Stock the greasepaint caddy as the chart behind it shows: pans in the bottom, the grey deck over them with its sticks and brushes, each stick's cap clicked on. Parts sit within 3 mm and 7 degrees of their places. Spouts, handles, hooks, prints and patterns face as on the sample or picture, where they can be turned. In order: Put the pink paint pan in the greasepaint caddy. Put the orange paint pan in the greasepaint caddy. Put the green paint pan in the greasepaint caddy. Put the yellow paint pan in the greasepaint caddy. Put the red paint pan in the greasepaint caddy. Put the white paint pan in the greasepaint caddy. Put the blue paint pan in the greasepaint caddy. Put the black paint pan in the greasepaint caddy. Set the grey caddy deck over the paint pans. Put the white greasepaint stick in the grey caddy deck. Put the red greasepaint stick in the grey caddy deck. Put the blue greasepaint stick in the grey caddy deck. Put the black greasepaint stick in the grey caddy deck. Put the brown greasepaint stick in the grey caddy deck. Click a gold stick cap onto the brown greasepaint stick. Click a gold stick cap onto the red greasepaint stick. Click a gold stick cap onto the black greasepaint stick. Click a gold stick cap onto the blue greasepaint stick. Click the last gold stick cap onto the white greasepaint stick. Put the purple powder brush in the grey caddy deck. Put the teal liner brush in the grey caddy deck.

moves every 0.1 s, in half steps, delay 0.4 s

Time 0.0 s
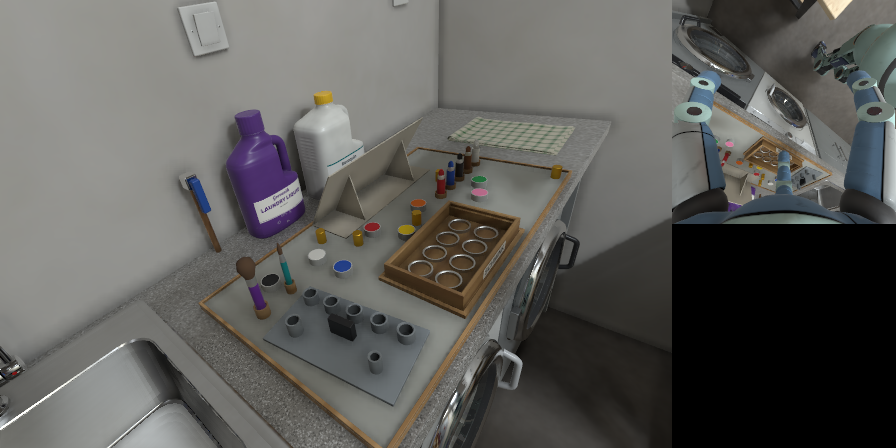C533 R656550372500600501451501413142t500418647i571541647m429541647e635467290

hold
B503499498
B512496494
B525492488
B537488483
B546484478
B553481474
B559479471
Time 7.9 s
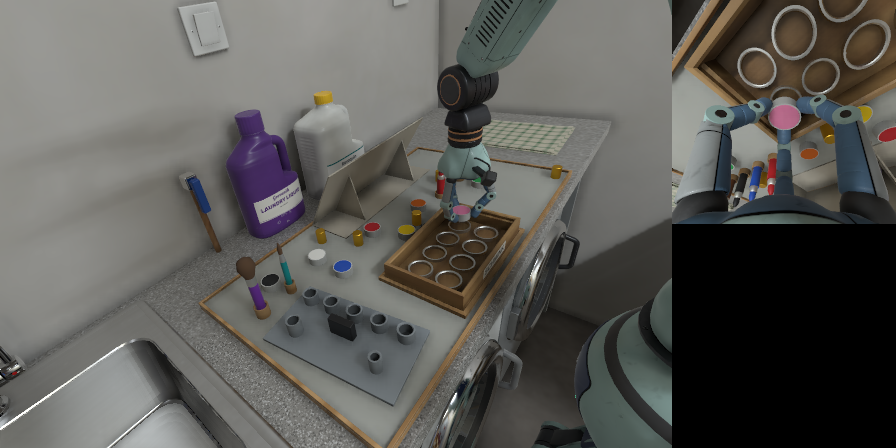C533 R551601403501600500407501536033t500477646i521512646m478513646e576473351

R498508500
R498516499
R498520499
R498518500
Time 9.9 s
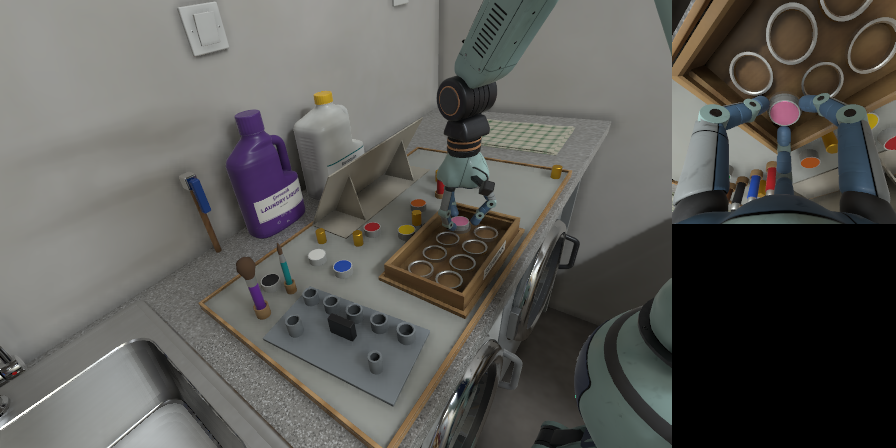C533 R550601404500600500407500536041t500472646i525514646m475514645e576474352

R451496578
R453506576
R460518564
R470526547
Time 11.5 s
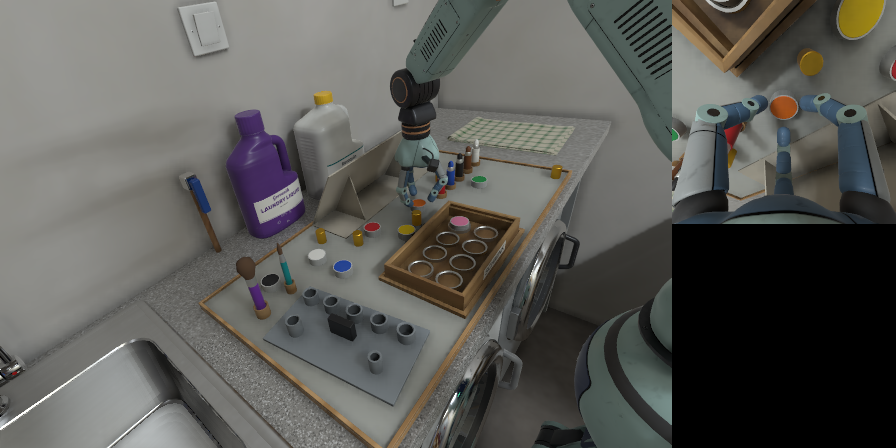C533 R534606430500600500406500534046t500469646i526516647m473516646e566488369

hold
hold
Rt500504500i496497500m504498500
R500502500
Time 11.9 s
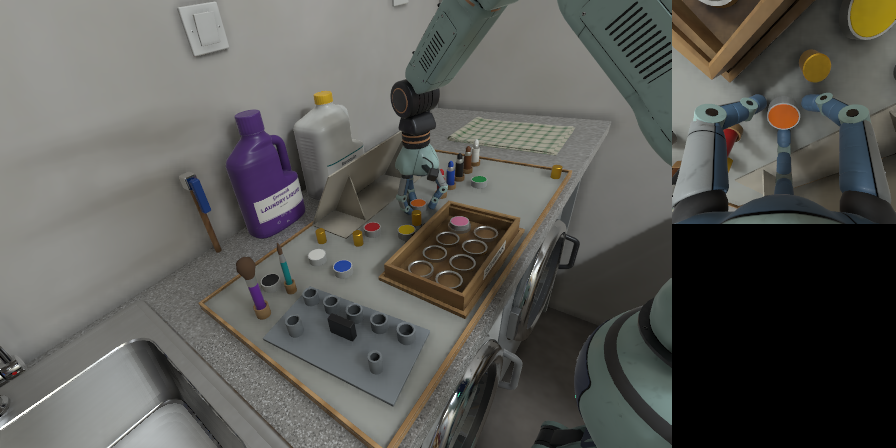C533 R534608430500600500406500534046t500469646i527516647m473516646e565489371

Rt500504500i496497500m504498500
Rt500504500i496497500m504498500
Rt500504500i496498500m504497500
R500498498t500499500i499500500m504497500
R500488498t500501500i498498499m502499499
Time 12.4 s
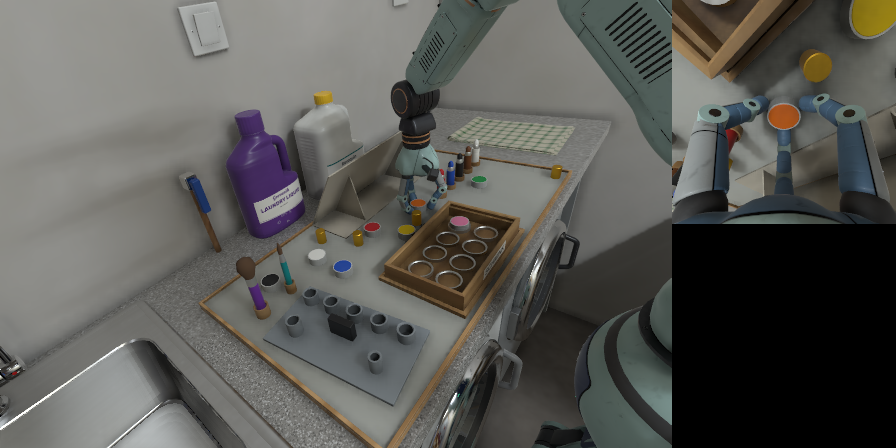C533 R534609430500600500406500534038t500473646i523513647m476514647e565489371

R503476497500498500500t500505498i494496497m506497497
R511460487500494500500t500508497i491495496m507496496
R522448472500490500500
R535452452500488500500t500506498m506496498
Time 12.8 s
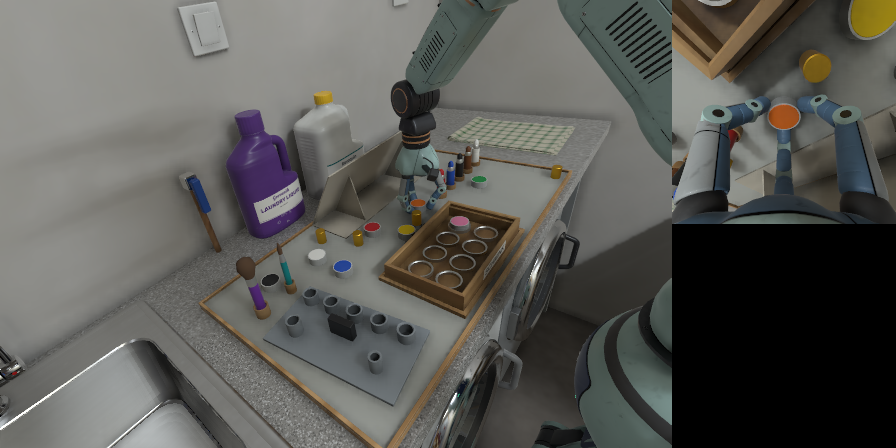C533 R534608429500600500406500534036t500473647i523513647m478512647e565489370

R548460437500484500500
R556474426500480500500t500506498i492495497m507496497
R559486423498478500500t500507498i491494497m509495497
R561496421498478499500t500508497i490493496m510495496
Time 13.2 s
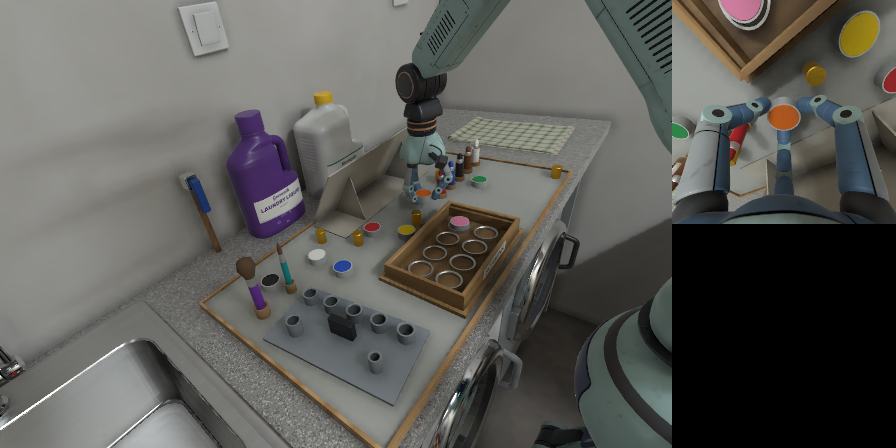C533 R539598423500600500404500528033t500475646i521513646m479512646e570481362

R557502424500480498500
R554512429500484498500
R545522439498488499500m510494496
R530530462498492500500t500508497
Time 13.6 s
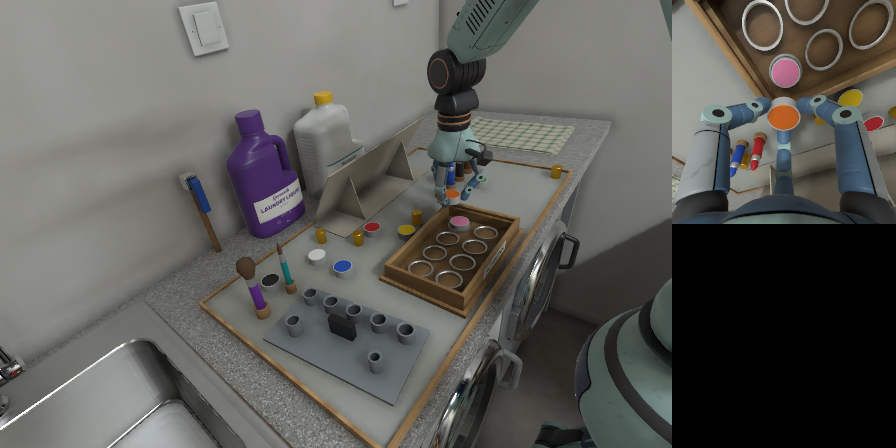C533 R551595407500600500401499512033t500475646i521512646m479512646e578472349

R514530482500496500500
R505522495500498498500
R500510498
hold
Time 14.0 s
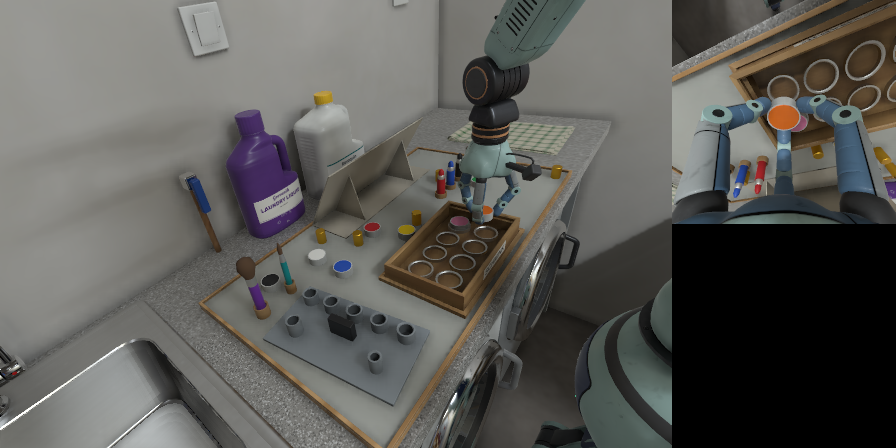C533 R561599395500600500400500503033t500475646i521512646m479512646e582469343

hold
hold
hold
hold
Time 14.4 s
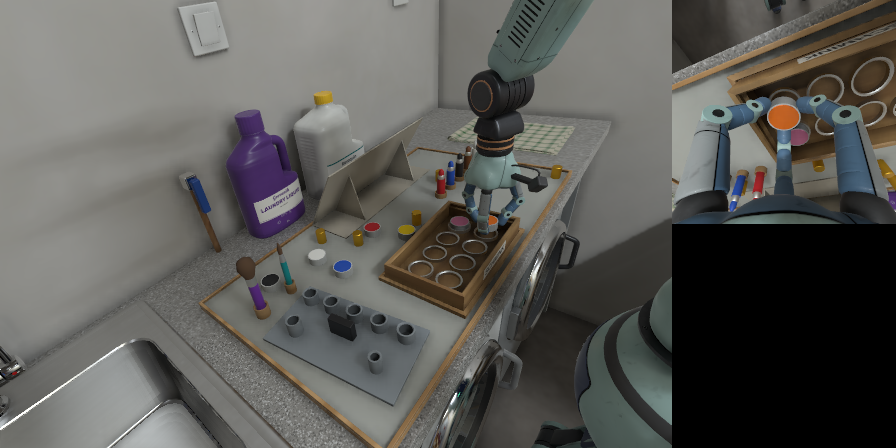C533 R562602394500600500400500502033t500475646i521512646m479512646e581470345

hold
R500506500
R498512500
R498516500
R500514500
R500508500
hold
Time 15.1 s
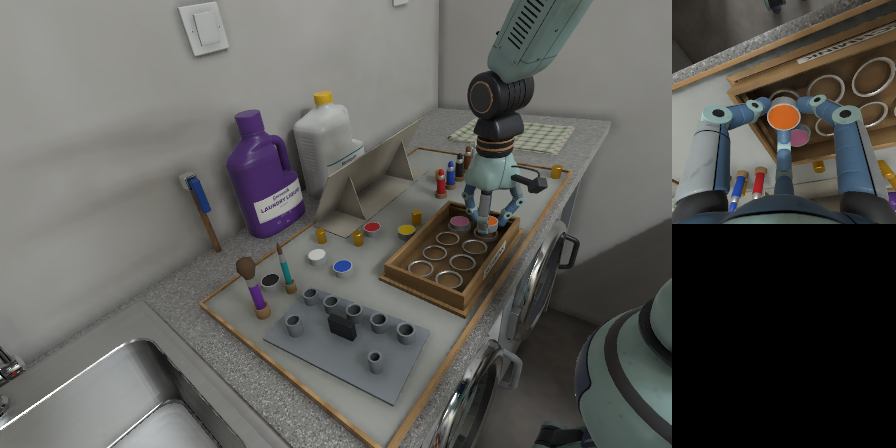C533 R561603394500600500400500502033t500475646i521512646m479512646e581470346

hold
hold
R500502500t500504499i495496498m505497498
Rt500499500i499500500m501500500
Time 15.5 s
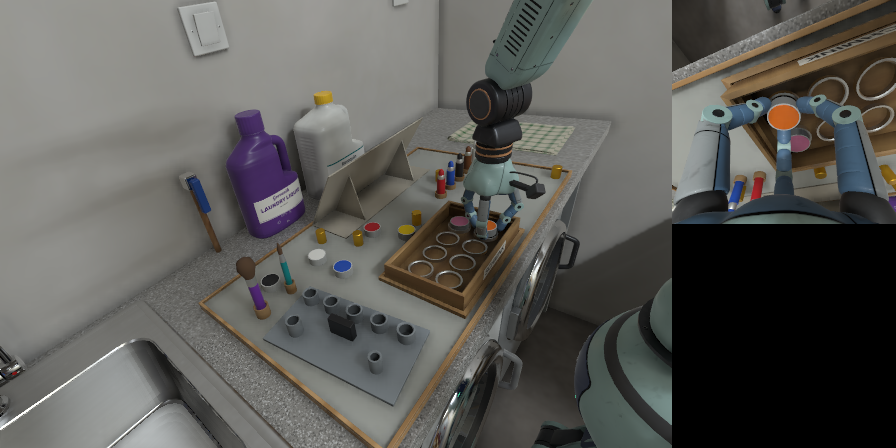C533 R561605394500600500400500502033t500475646i521512646m479512646e580471347

Rt500498500i502501500m498501500
R500496500t500497500i502502500m497502500
R500486500m498501500
R501474504t500499500i502501500m498501500
R504462516500502500500
R510458531500504500500
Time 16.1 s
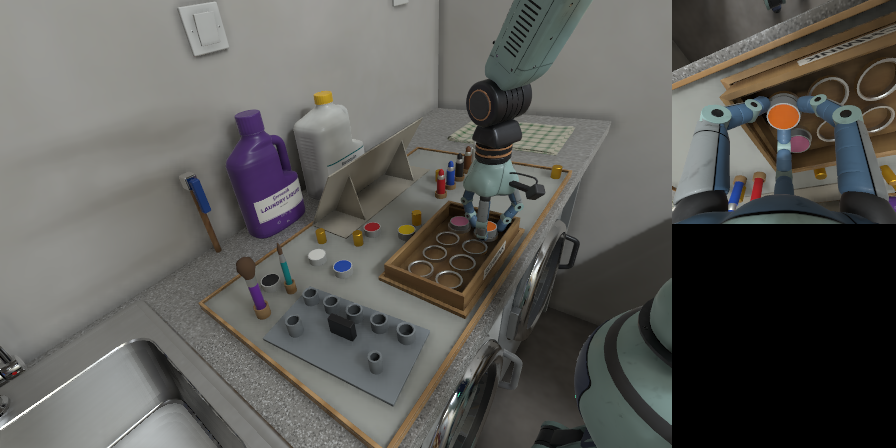C533 R561605394500600500400500502038t500472646i523513647m478513646e580471347

R516468556500508500500m499501500
R522482579500512500500
R525494591500512500500t500499500
R526500595500514500500
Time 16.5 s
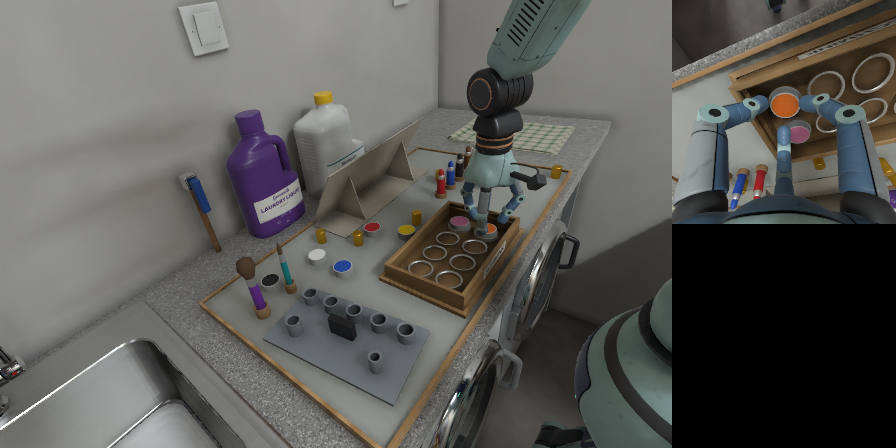C533 R562598397500600500400500503041t500471646i525514647m476514646e582469344

R526502595500516500500
R526500595500516500500
R526502597502514500500
R526506595502514500500
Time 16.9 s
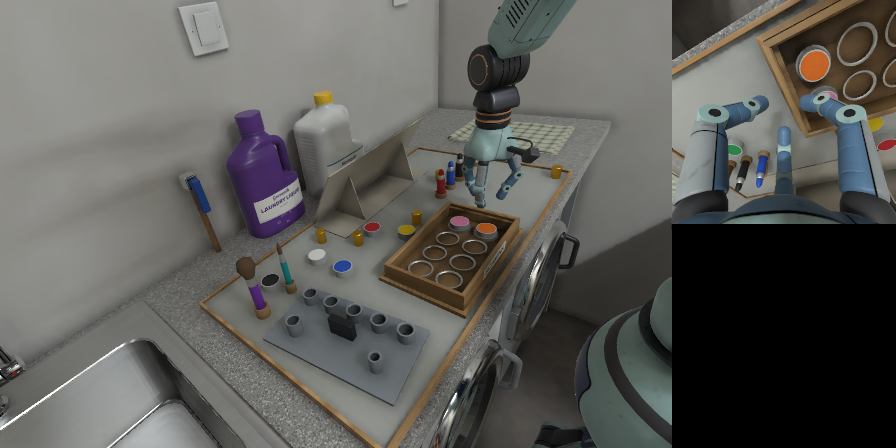C533 R568595416500600500401500513042t500471646i525514647m475515646e582473354

R524514587502512500500
R521522575502510500500
R513528552502506500500
R507530527502504500500
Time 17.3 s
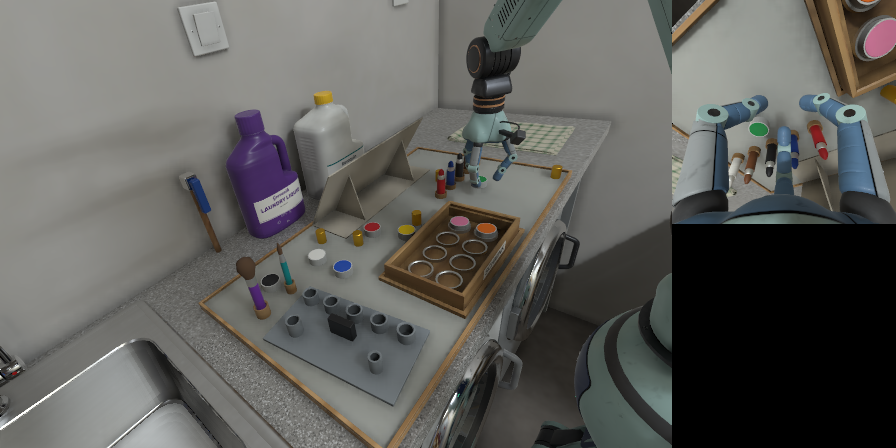C533 R573595434500600499403500522042t500471646i525514647m475515646e583481368

R502520510
R500510502
hold
hold
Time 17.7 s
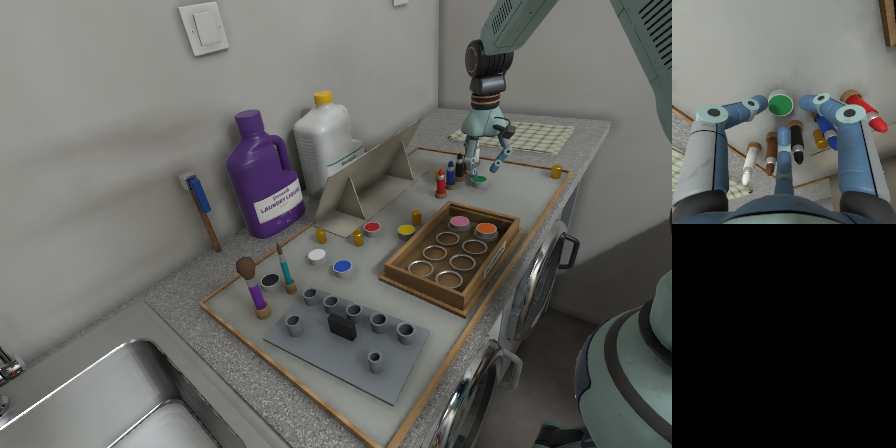C533 R577601448500600499404500529042t500471646i525514647m475515646e584488378

hold
R500510498t500498500i502502500m498501500
R501520498
R502526500
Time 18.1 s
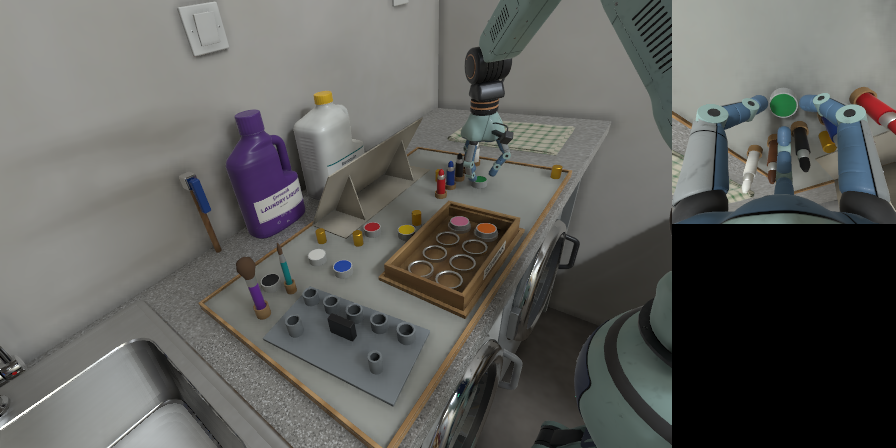C533 R577602449500600500404500529042t500471646i525514647m475515646e584489379

R502524500
R500514500
R500504500
R500500500
hold
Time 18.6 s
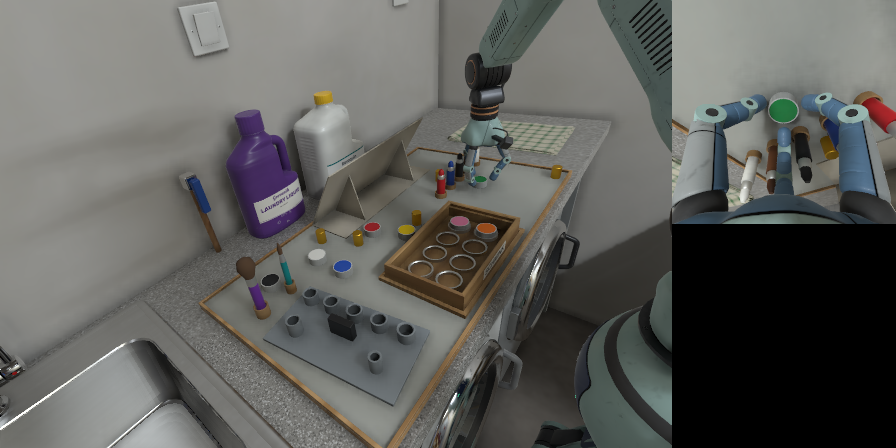C533 R577607448500600500404500529047t500469646i527516647m473516647e584491380

Rt500505500i495497500m504497500
hold
R500502500t500505500i495497500m504497500
Rt500505500i495497500m504498500
Rt500504500i495497500m504498500
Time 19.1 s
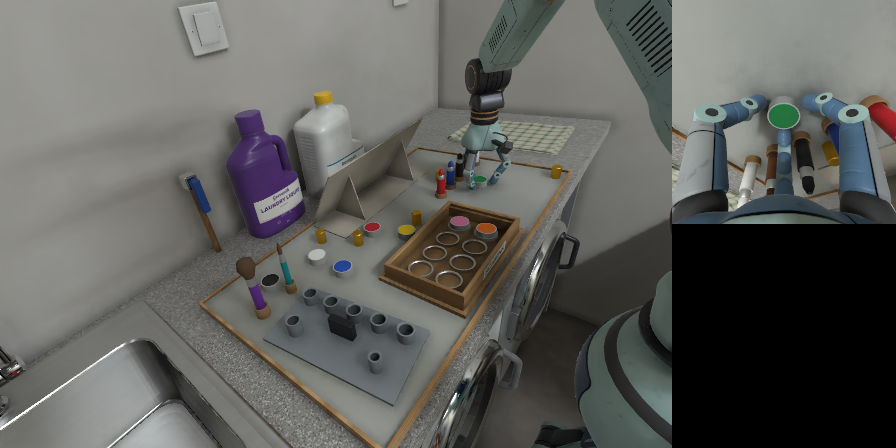C533 R577608448500600500404500529046t500469646i527516647m473516647e584491381

Rt500501500i497498499m502499500
R500498500t500504498i493496497m506496497
R500486500500498500500t500508497i489494495m510494495
R497470495500496500500i489493495m511494495
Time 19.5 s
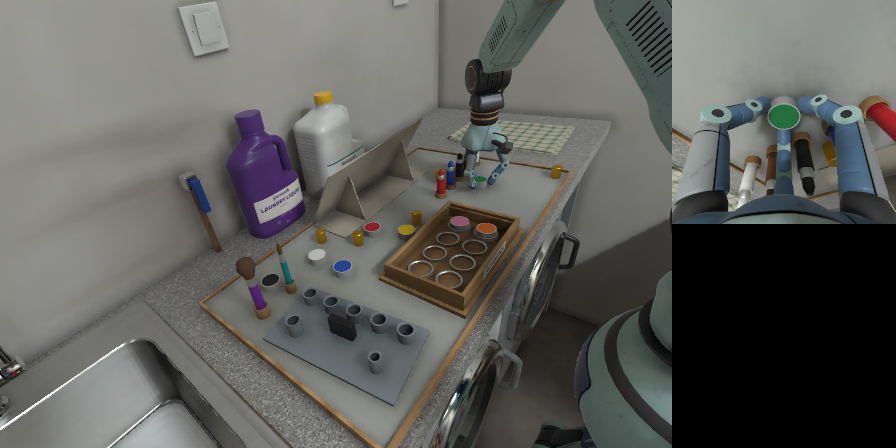C533 R577608448500600500404500529035t500475647i522513648m478513647e583491381

R489454474500492500500t500508497
R481446447500488500500
R472452422500484500500i489494495
R466466405498480500500
R462480396498476500500
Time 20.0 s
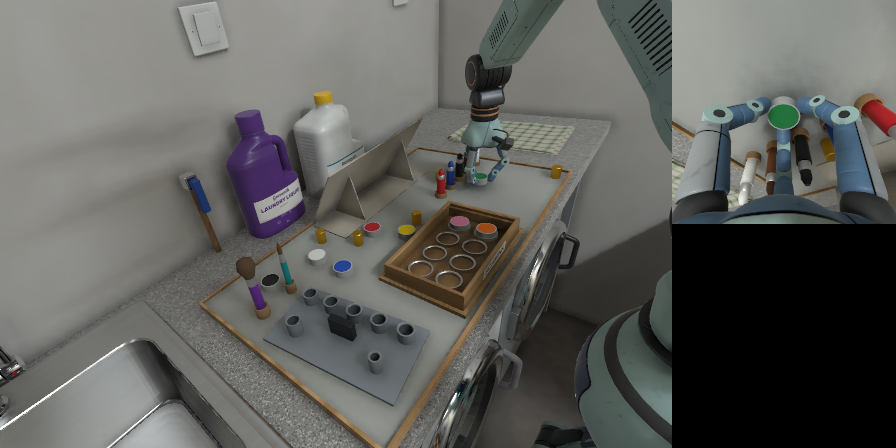C533 R576602446500600500403500526033t500475647i521512647m478512646e583487377

R460490397498474500500
R459496395498472500500
R461500392498472500500
R461504392498474500500
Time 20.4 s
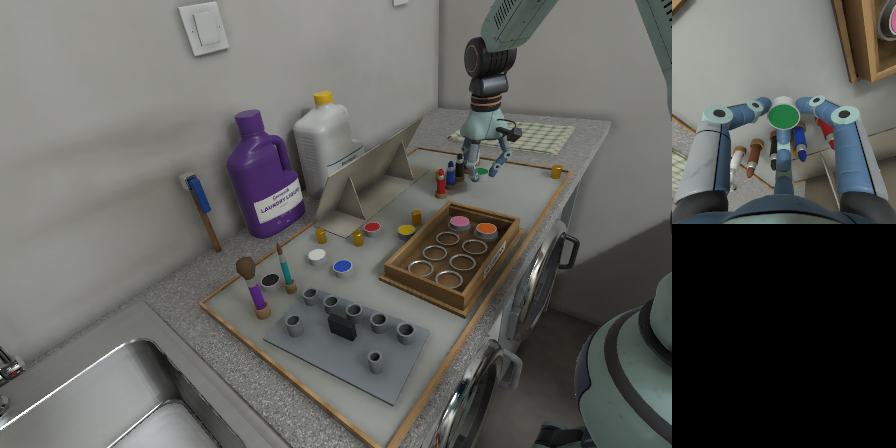C533 R570595430500600500401500514033t500475646i521512647m478512646e582477361

R462508398500476500500
R463514402500478500500
R467518409498482500500
R476526438498488500500
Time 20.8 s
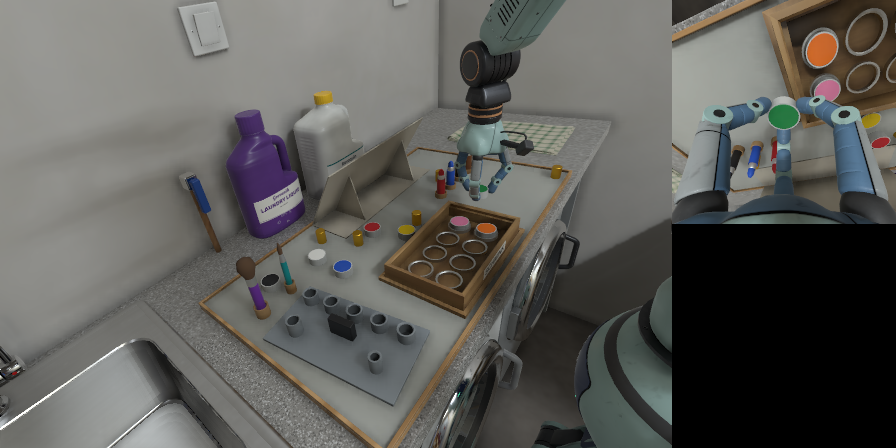C533 R560594404500600500400500492033t500475646i521512647m478512646e582470346

R485530463498494500500
R494522485
R499510496
hold
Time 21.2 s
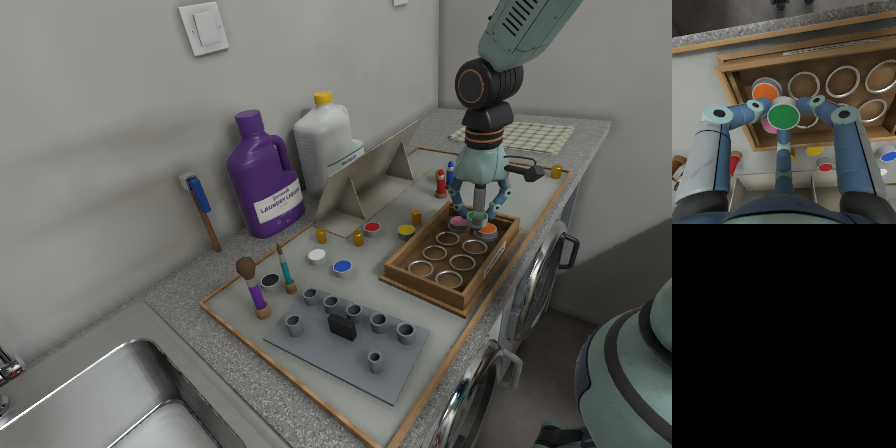C533 R554597387500600501402501479033t500475646i521512647m478512646e581468338

hold
R500510498
R499518494
R497522497
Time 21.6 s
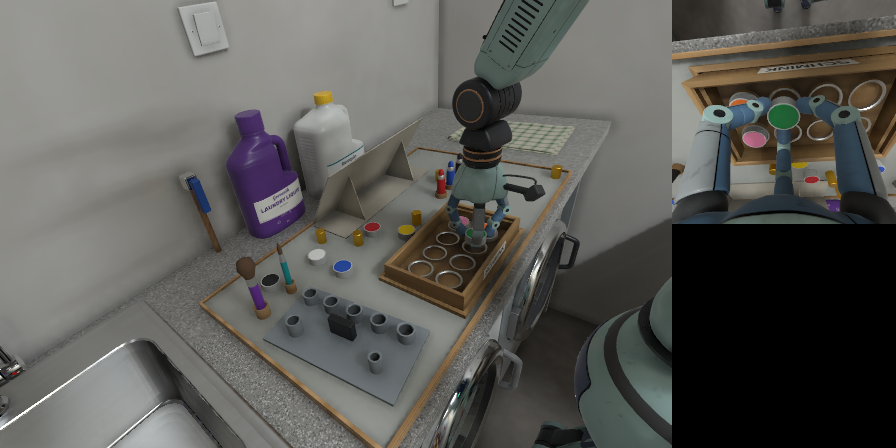C533 R552601384500600500403500478033t500475646i521512647m478512646e580469340

R500522498
R500514500
hold
hold
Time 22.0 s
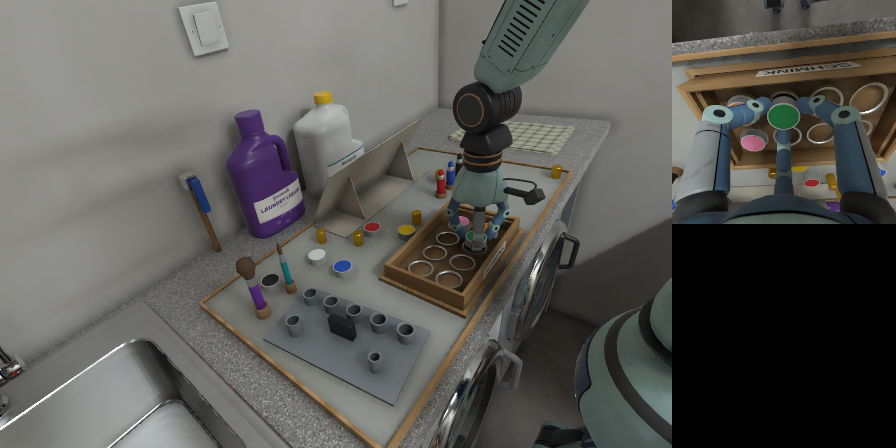C533 R552605383500600500403500478033t500475646i521512647m478512646e578470342

R500502500t500509496i491494496m509495497
R500498502
R501500504
hold
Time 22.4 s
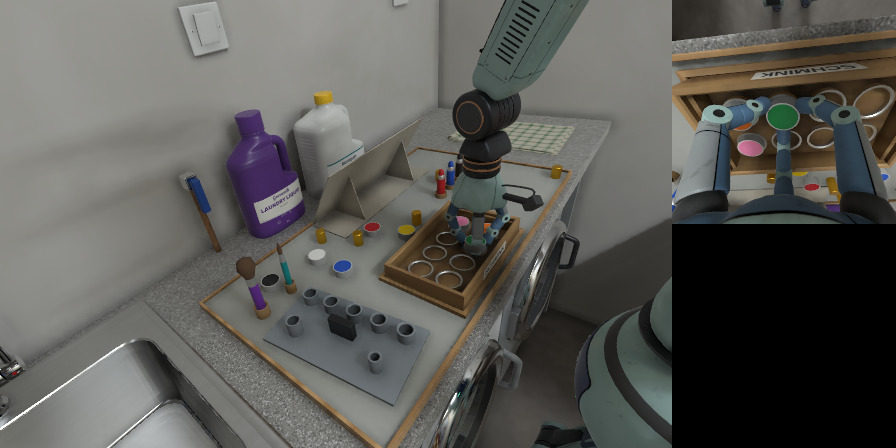C533 R552605383500600501403500478033t500475647i520512646m479512645e578470343

R500504502
hold
R500504500
hold
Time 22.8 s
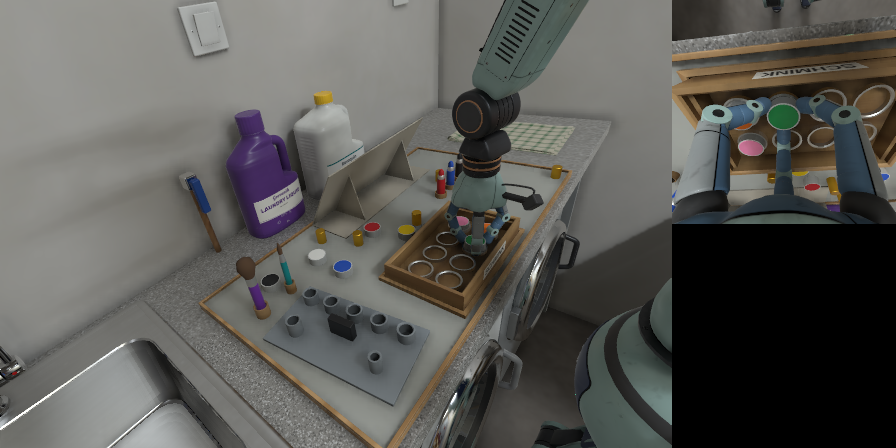C533 R552605383500600500403500478033t500475646i521512646m479512646e578470343

hold
hold
hold
R500506500t500505498i494497498m505497498
Rt500501500i499500500m501500500
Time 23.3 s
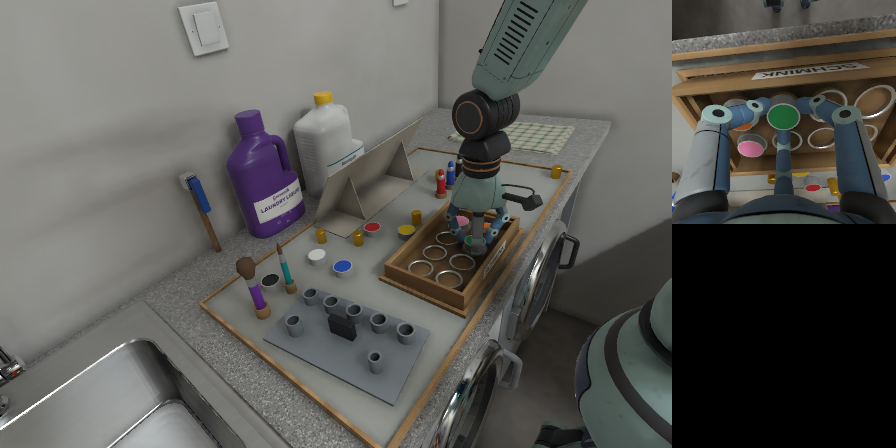C533 R552606384500600500403500478033t500475646i521512646m478512646e577470343

Rt500498500i502501500m498501500
R500502500t500496500i504502500m496502500
R500490500t500491500i510505501m492505500
R499476502500498500500t500489500i513507501m491506501
R486462510t500493501i508505501
R470458520500496500500t500497500
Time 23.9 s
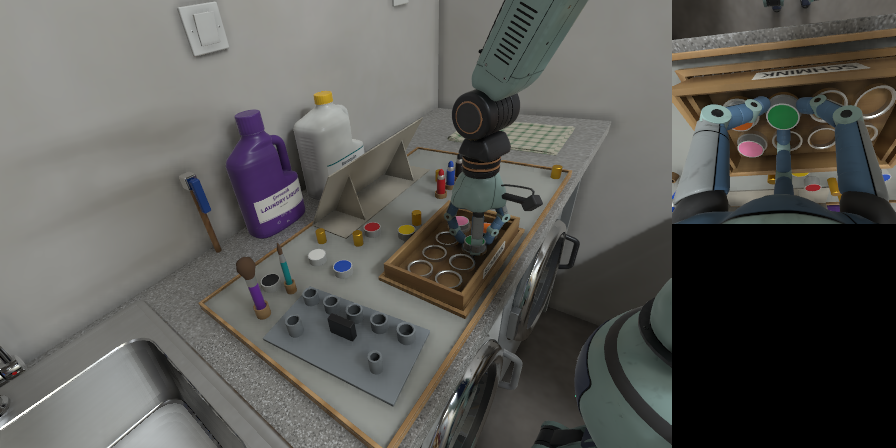C533 R552606384500600500403500478039t500471646i523513646m475513646e577470343

R447466536500494500500m499501500
R430478548500494500500
R419490555500492500500
R417500558500492500500
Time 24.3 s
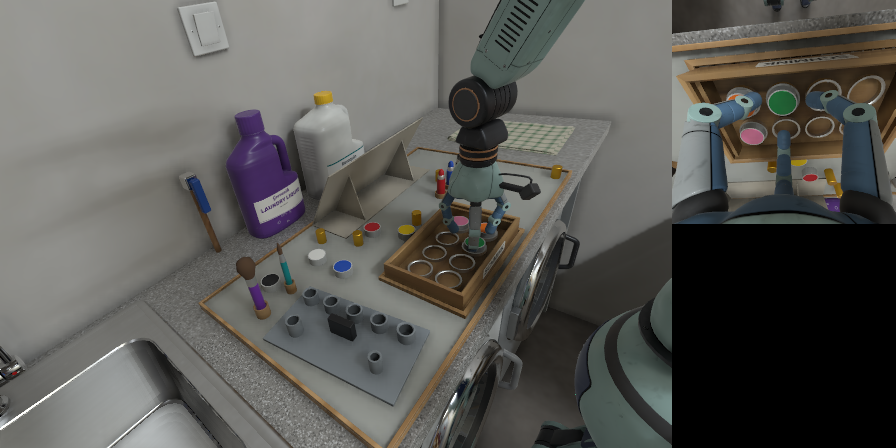C533 R549599386500600500403500476059t500463647i533519647m468518647e580469340

R426512551500492500500
R437522545500494502500
R458528529500496502500
R479530514
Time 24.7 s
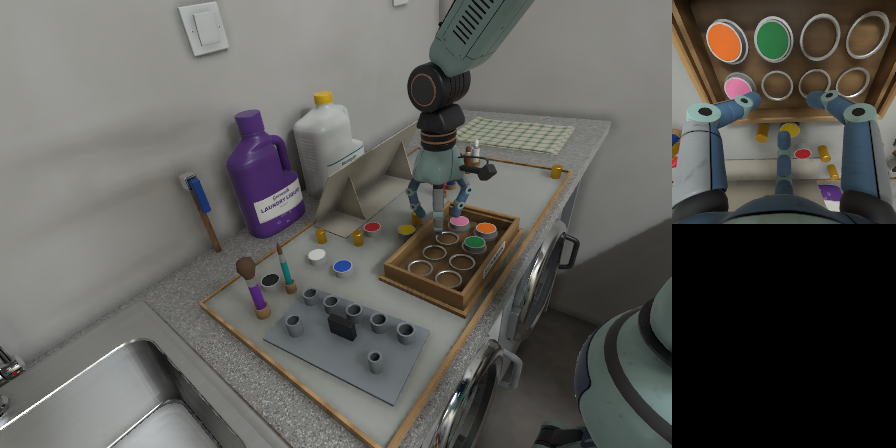C533 R531596398501600500405500470059t500463646i533519647m468519647e572473347

R493522504
R498510500
hold
hold
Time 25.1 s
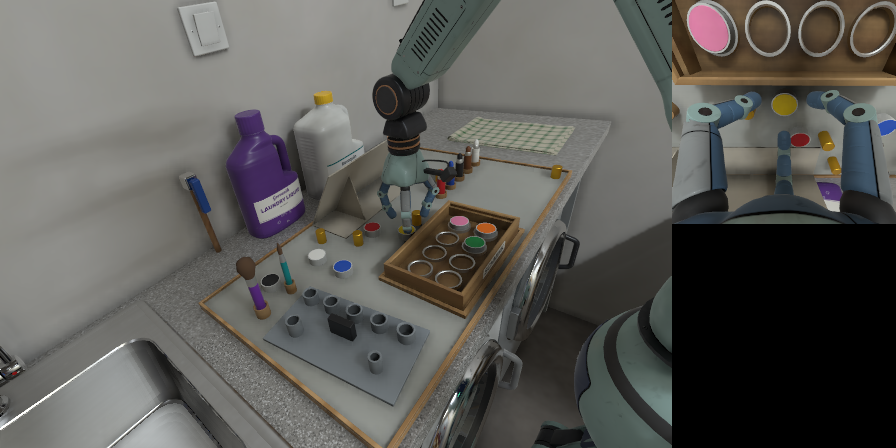C533 R523602404500600499405500468059t500463646i533519647m468519647e564480355

hold
R500512500t500505500i495497500m504497500
R502522500
R500526500i495497500m504497500
R500524500t500505500i495497500m504498500
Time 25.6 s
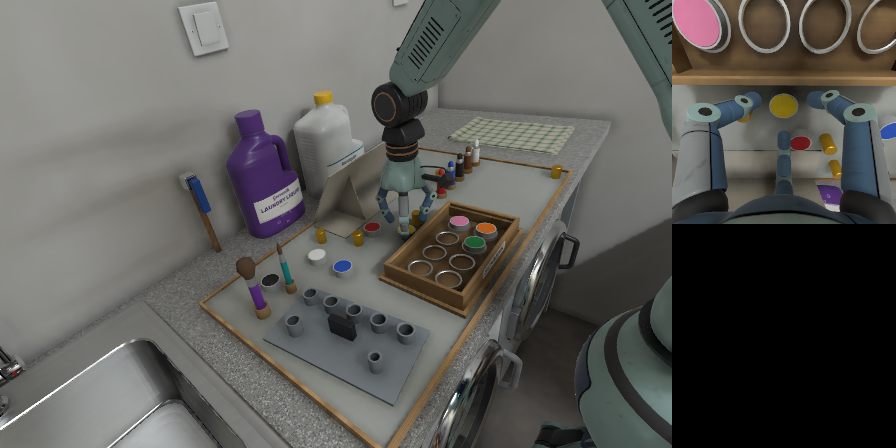C533 R523603404500600500405500468059t500463646i533519647m468519647e563480355

R500516500i495497500m504498500
Rt500504500i495497500m504498500
Rt500504500i495497500m504498500
Rt500504500i495497500m504498500
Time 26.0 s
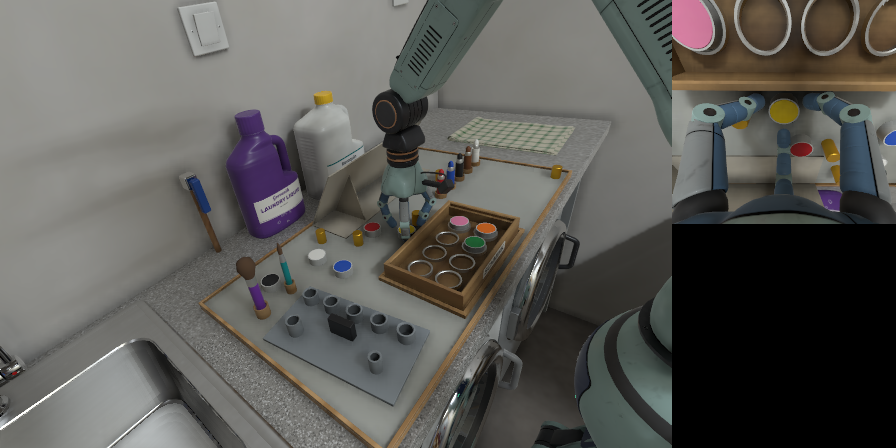C533 R523608404500600500405500468047t500468646i527515647m472516647e561482358

Rt500504500i495497500m504498500
Rt500499500i499500499m502499500
Rt500503499i495497498m504498498
Rt500507497i491495495m508495496
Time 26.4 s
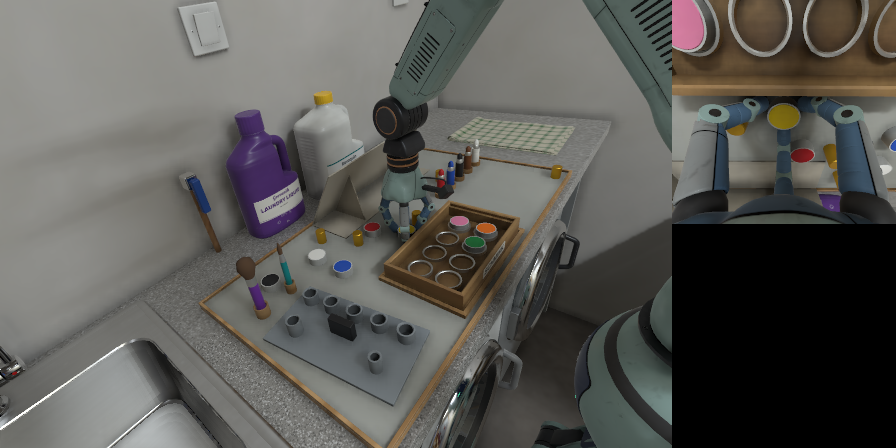C533 R523608404500600500405500468037t500473646i522513647m476514647e561483358

R500498500t500510497i488493495m511494495
R500488500500502500500t500506498i492495497m507496497
R502474500500506500500
R505460497500516500500
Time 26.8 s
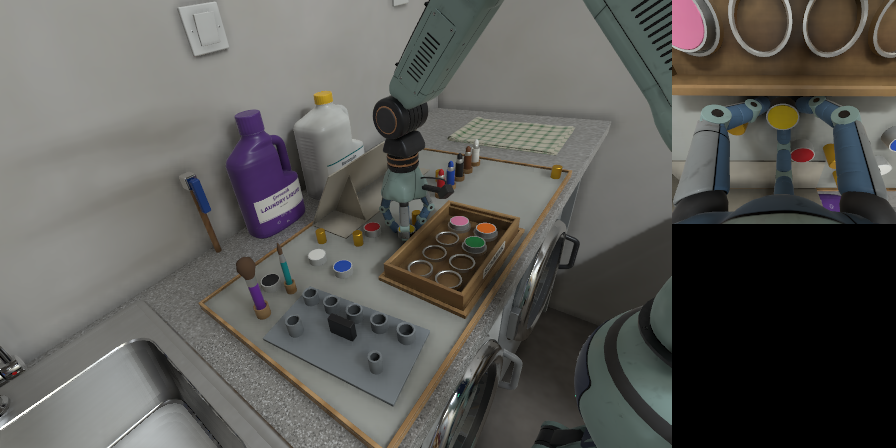C533 R523608404500600500405500468033t500474646i520511646m478512646e561482358

R509452494500524500500
R518454489500530500500
R525462485500534500500
R533472482500536498500
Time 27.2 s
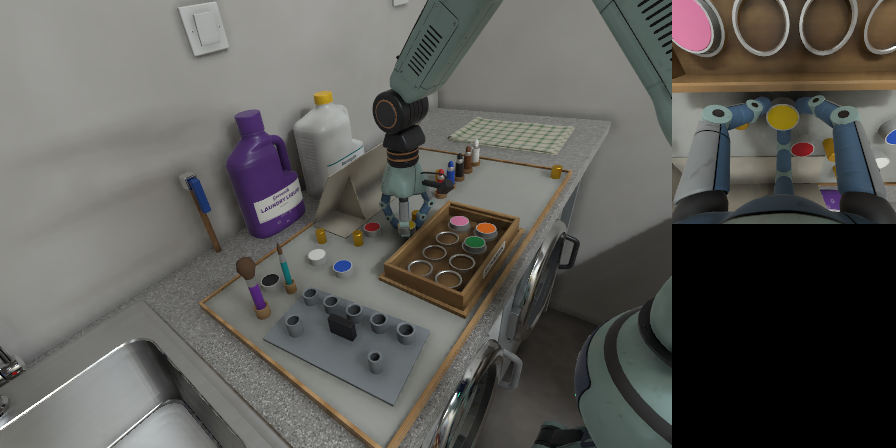C533 R523603404500600500404500473033t500475646i520511647m478512646e563480355

R540484480500536498500
R544494477500536500500
R543502475500534500500
R541512475500534498500
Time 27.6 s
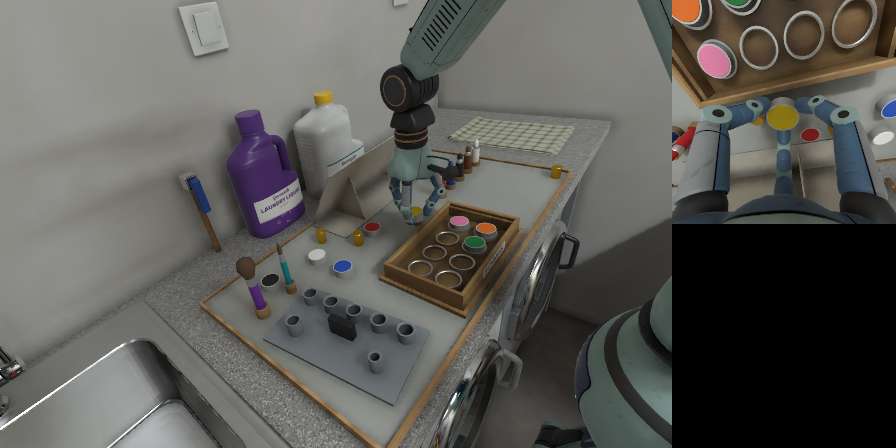C533 R529594400500600500400500501033t500475646i520511647m478512646e569475349

R538520478500530498500
R529530485500522500500
R517532492500514500500
R505524497500508500500
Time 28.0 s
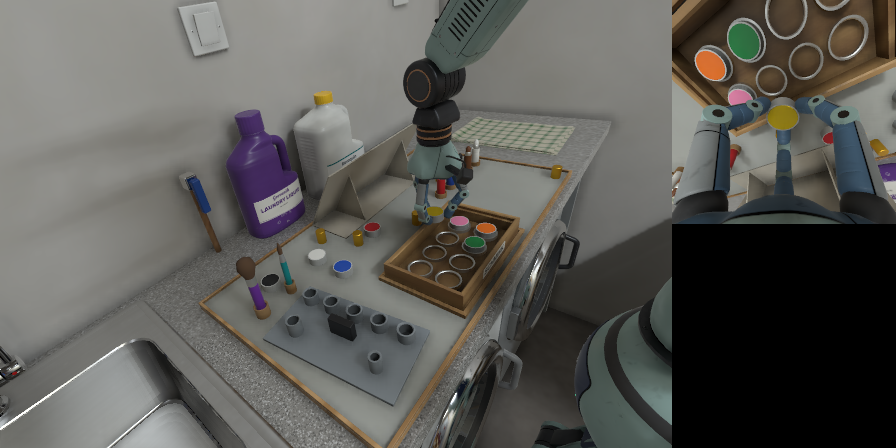C533 R539596395500600500404500527033t500475646i520511647m478512646e574472345

hold
R500502500
hold
hold
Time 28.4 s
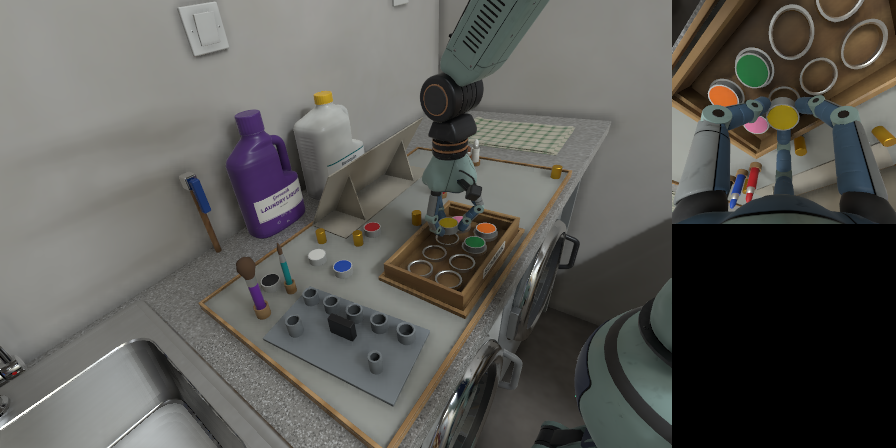C533 R542601393500600500407500536033t500475646i520511647m478512646e574472346

hold
R498506499
R497514497
R498518499
R500516500
R500510500
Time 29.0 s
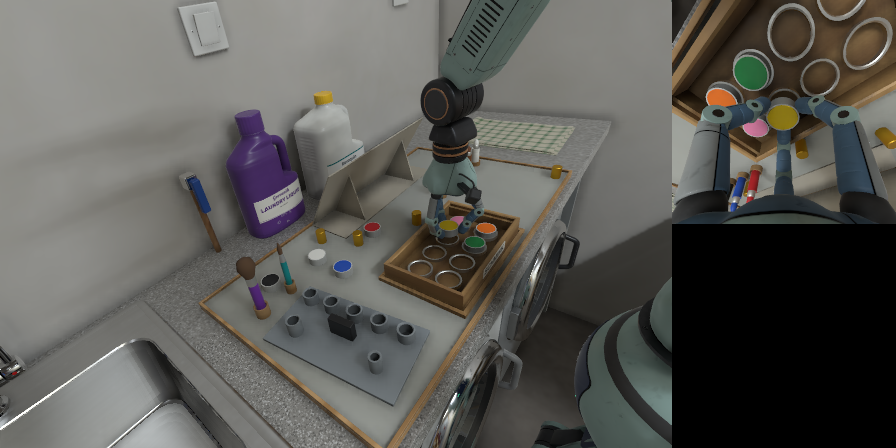C533 R542602393500600500407500536033t500475646i520511647m478512646e574473347

hold
R500500500
hold
Rt500504498i494497497m505497498
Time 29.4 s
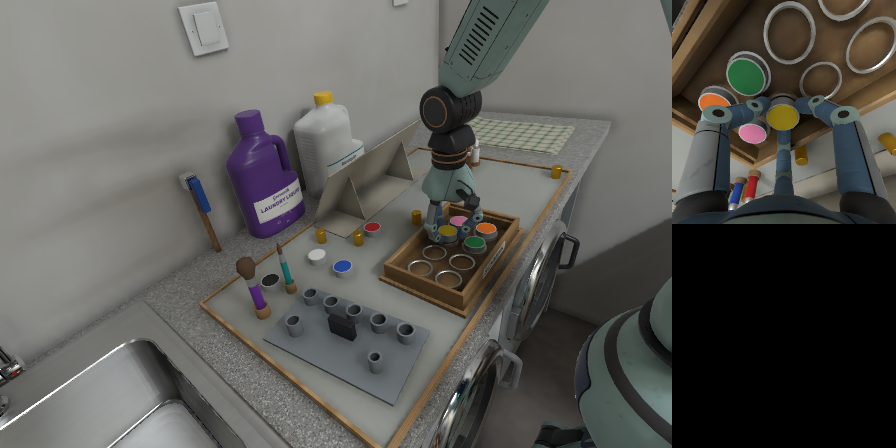C533 R541605393500600500407500536033t500475646i520511647m478512646e572474349

R500502500t500502499i498499499m502499499
Rt500499500i501501500m499501500
Rt500497500i503502500m497502500
R500498500
R498484500500502500500
R495470503500504500500
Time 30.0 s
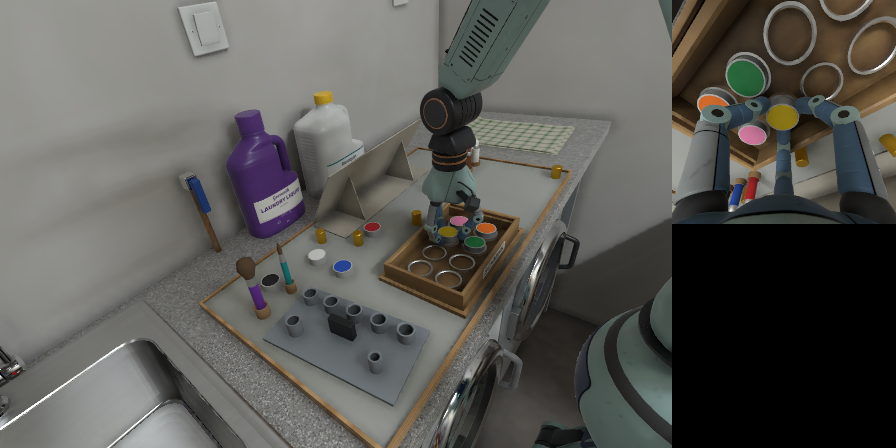C533 R541605393500600500407500536035t500474646i521512647m478512646e572474349

R478460512500512498500i501501500
R460458520500522498500i502501500
R443472527500532500500i502501500
R435488530500536500500
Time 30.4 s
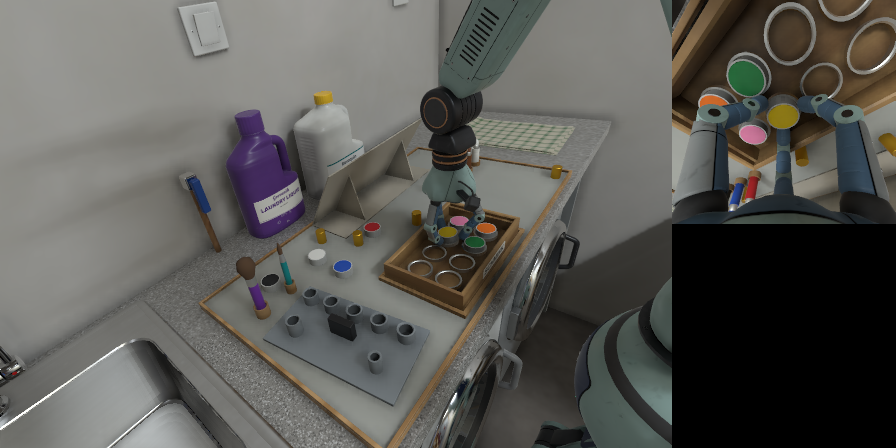C533 R541602393500600500407500537040t500471646i523513647m475514646e573473347

R434496533500538500500m500501501
R436500532500538500500
R437504530500538502500
R435506530500536502500
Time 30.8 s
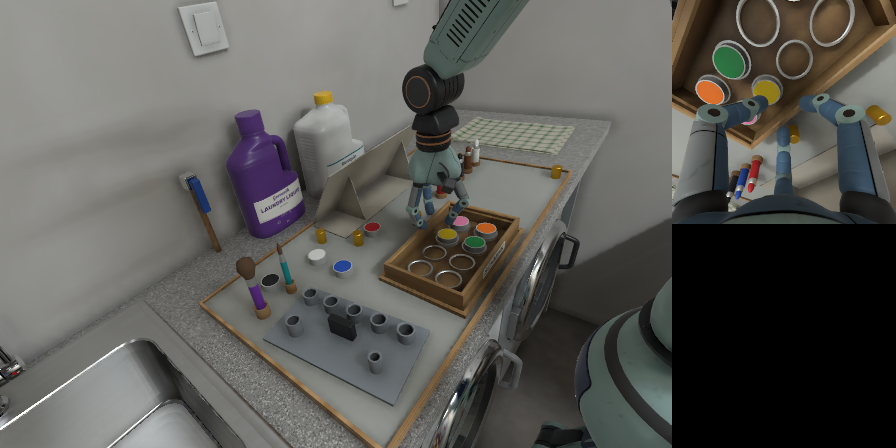C533 R530596398501600500417500556042t500471646i525514647m475514646e570474348

R434512533500536502500
R434518533500534500500
R450528525500524500500
R468532514502514501500
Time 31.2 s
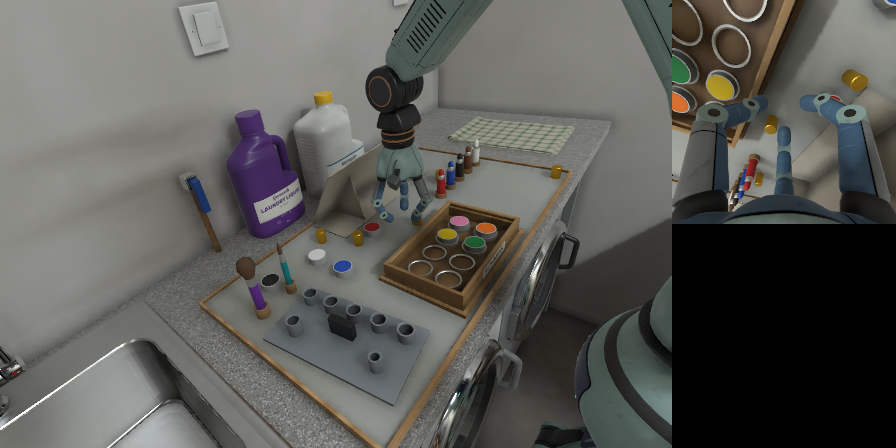C533 R516596405500600500436501577042t500471646i525514647m475515647e562480354

R487522505502508501500
R496508501
R500502500
hold
